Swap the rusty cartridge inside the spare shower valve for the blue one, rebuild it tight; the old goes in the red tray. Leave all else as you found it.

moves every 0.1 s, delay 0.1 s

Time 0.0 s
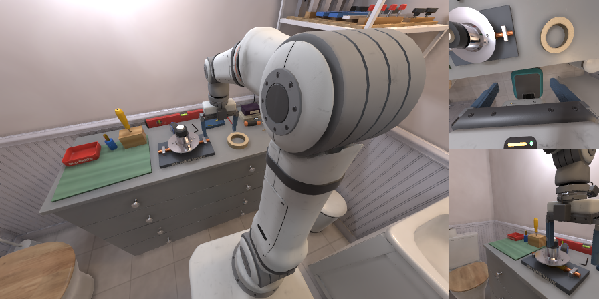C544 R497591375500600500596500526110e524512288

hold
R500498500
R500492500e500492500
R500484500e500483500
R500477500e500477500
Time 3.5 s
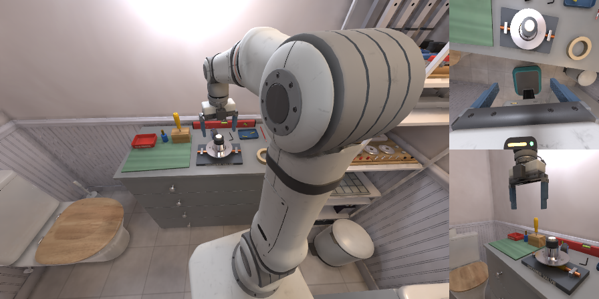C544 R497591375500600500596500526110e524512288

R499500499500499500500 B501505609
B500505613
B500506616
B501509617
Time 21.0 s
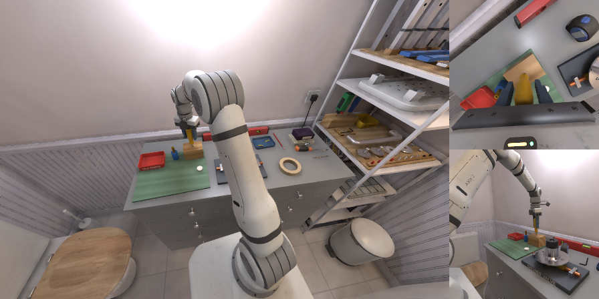C544 R458628409501600500595499468045e497534332

hold
hold
hold
hold
R500500500500500500460
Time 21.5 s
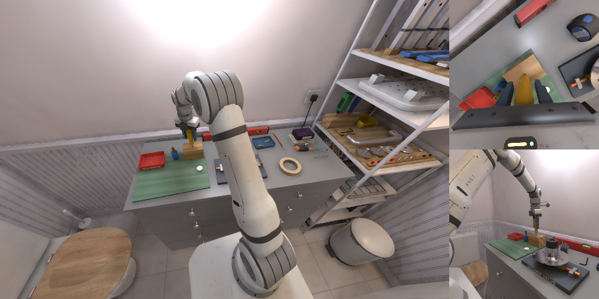C544 R457629409501600500595499468045e497534332

R500500500500500500460
R500500500500500500460
R500499500500500500460
R501499500500500500466
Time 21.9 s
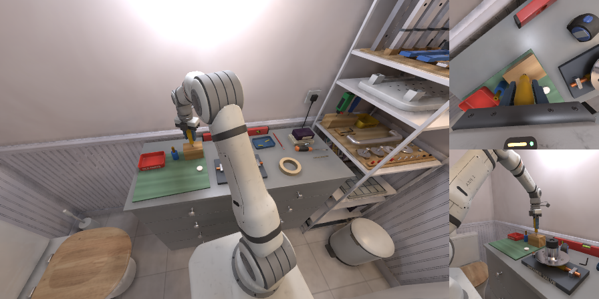C544 R457629409501600500595499468030e497534332

hold
R500498500
R500489500
R500478500
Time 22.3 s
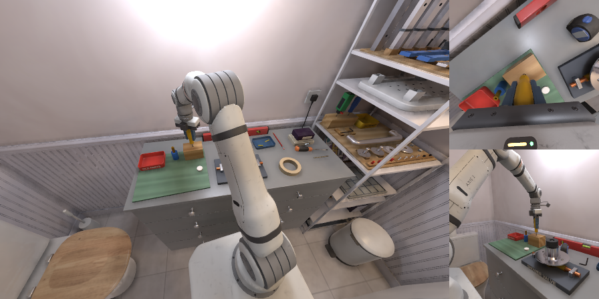C544 R458628409501600500595499468027e497534332

R500463499
R501454499500502500500
R506454498500514500500
R515463495500529500500
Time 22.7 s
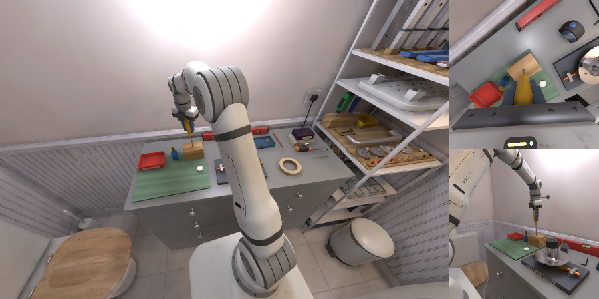C544 R458613409501600500594499465027e499531329

R530471489500543500500
R543477483500553500500
R551482480500557500500
R553486480500558500500
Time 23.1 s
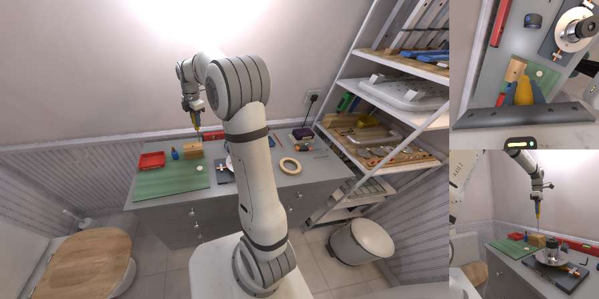C544 R471601403501600500554500416027e506525321

R553489480500558500500
R554490479500558500500
R554491479500558500500
R553492479500558499500
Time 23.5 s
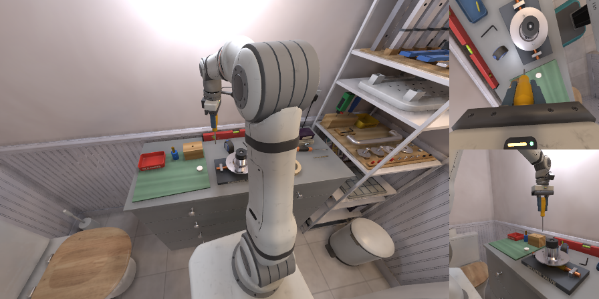C544 R494597394500600500473500404027e517518309

R552493479500557499500
R550494480500555499500
R542497483500546500500
R532501488500535500500
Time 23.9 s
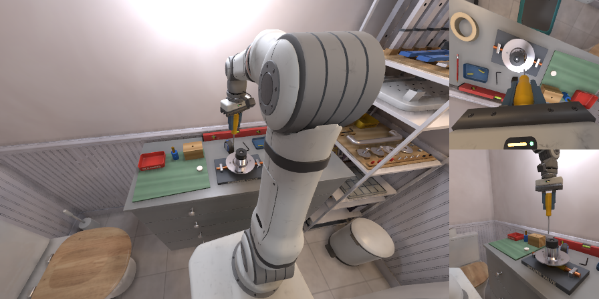C544 R515594386500600500412500452027e524514297

R520503493500522499500
R510504496500511499500
R504503498
hold
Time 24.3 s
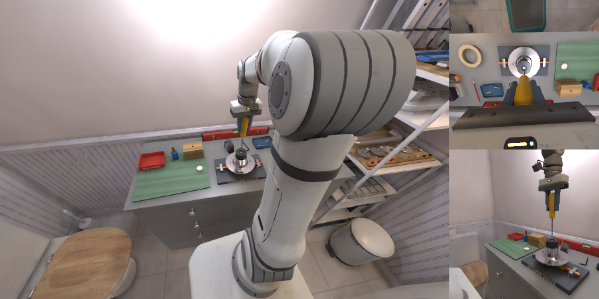C544 R522595383500600500402500479027e526513292

hold
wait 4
R499503500
R499507499
R499508499
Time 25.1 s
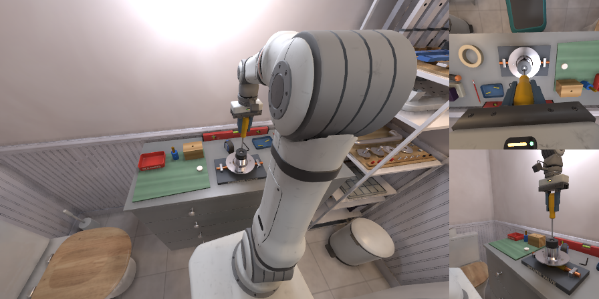C544 R522596383500600500402500478027e526513292

R500507499
R500506500
R500505500
R500503500
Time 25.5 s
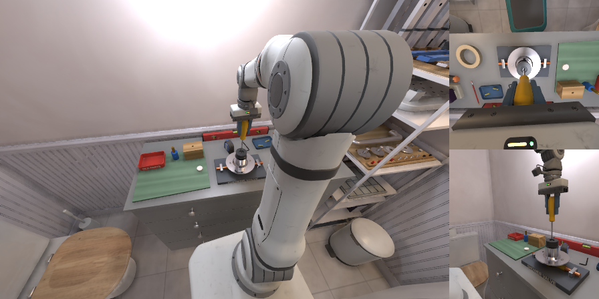C544 R522599382500600500402500478027e526513293

hold
hold
R500503500499476500500
R500503500499451500500
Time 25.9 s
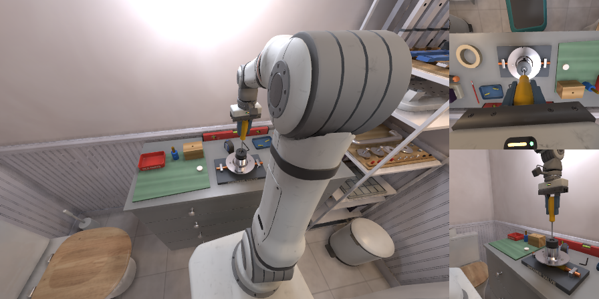C544 R522599383500600500402500478027e526513293

R500503500499439500500
R500503500499438500500
R500503500499438500500
R500503500499438500500
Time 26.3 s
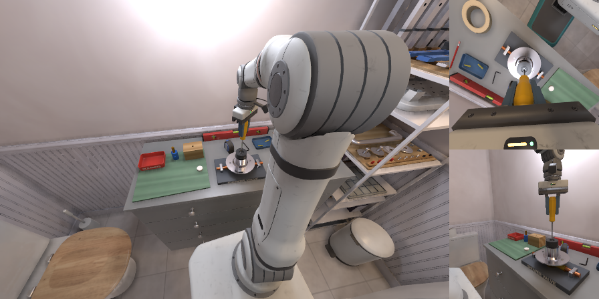C544 R522599383500600500445500417027e526513294

R500502499500438500500
R501502499500437500500
R501502500499437500500
R500502501499438500500
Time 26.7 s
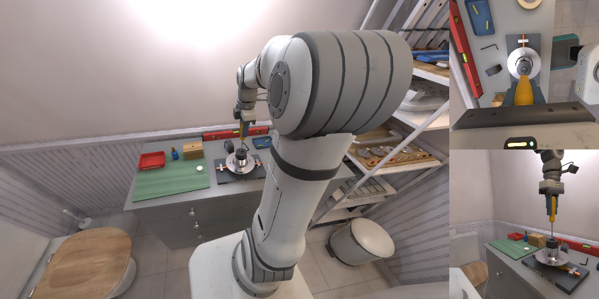C544 R522599383500600501530501405027e526513293

R500502501499438500500
R500502500500438500500
R500502500500438500500
R500502500500438500500
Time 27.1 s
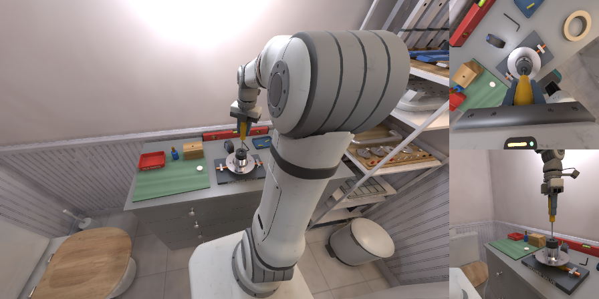C544 R522599383500600500593500463027e526513294

R500502501499438500500
R500502501499442500500
R500502500500462500500
hold
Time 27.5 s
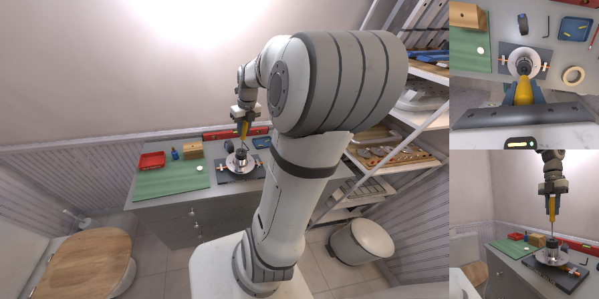C544 R522599383500600499588501547027e526513294

hold
hold
R500502500500478500500
R500502500500455500500
